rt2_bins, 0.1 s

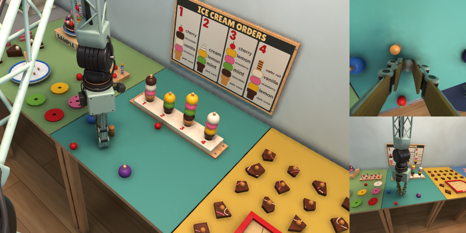R 552 366 30, 0 0 -100, -50 -87 0, 26. Camera 62 -288 883, 60 43 -67, 64 -76 9

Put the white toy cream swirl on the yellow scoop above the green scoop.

0 129 128 142 128 128 128 232
